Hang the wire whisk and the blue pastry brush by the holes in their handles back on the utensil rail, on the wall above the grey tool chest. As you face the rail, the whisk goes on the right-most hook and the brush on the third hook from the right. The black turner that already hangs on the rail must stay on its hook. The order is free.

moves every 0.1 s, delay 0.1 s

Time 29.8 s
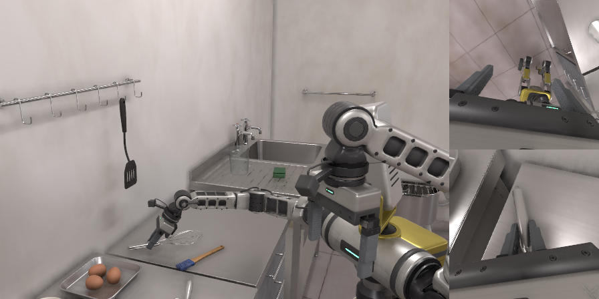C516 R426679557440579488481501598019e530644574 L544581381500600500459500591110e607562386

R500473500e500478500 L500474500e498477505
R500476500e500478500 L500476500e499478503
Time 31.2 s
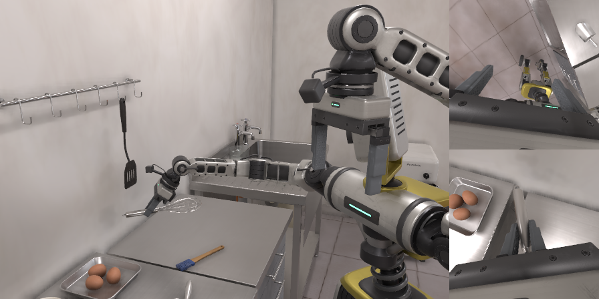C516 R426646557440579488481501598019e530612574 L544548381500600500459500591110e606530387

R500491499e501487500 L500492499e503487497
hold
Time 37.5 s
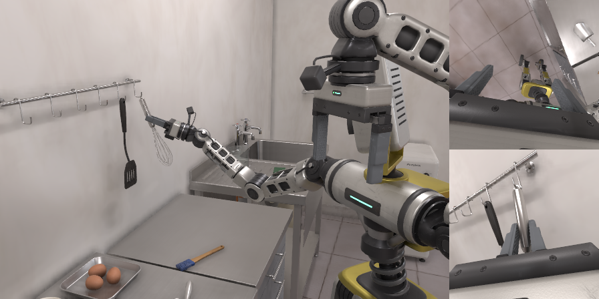C516 R424565594409459501497508600019e527626564 L544545381500600500459500591110e607525386

R486502505502497515500
R488501504502498513500
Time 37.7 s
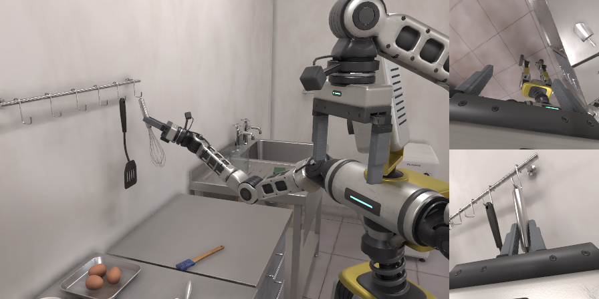C516 R421566595414449497493506600019e520625557 L544545381500600500459500591110e607525386

R491501503501499509500
R495500502500499505500
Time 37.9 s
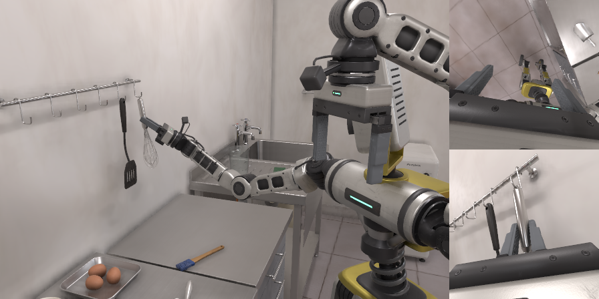C516 R419566595420440494490503599019e515619554 L544545381500600500459500591110e607525386

hold
hold
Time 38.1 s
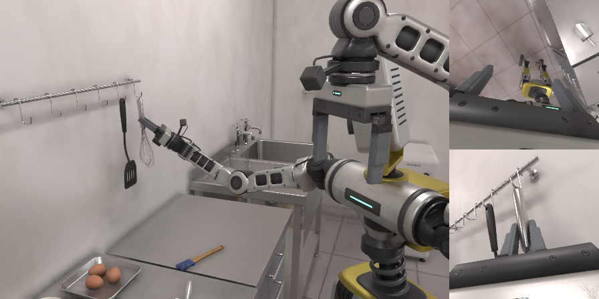C516 R417566596423437493489502599020e513616553 L544545381500600500459500591110e607525386

hold
R500500501500501500514
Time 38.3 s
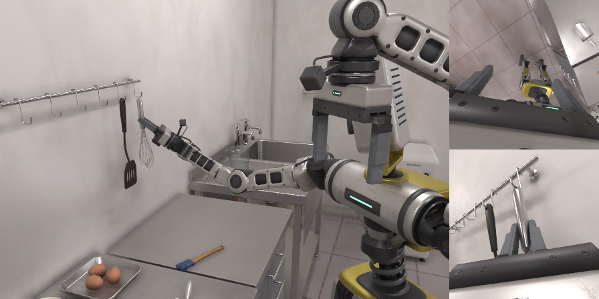C516 R417566596423437493489502599020e513615553 L544545381500600500459500591110e607525386

hold
hold
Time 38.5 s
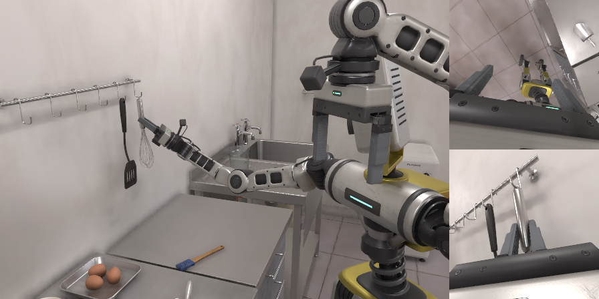C516 R417566596423437493489502599024e513616553 L544545381500600500459500591110e607525386

hold
hold
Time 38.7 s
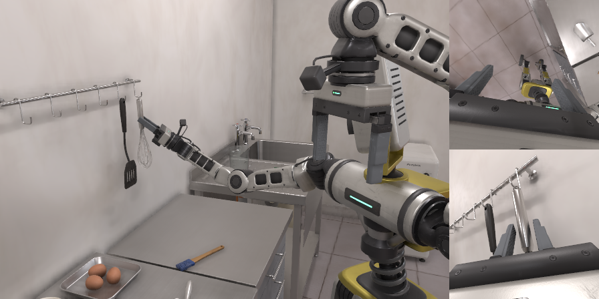C516 R417566596423437493490502599034e513616553 L544545381500600500459500591110e607525386

hold
hold
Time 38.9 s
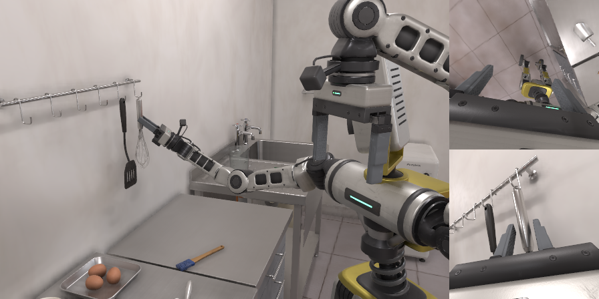C516 R417566596423437494490502599034e513616553 L544545381500600500459500591110e607525386

hold
hold
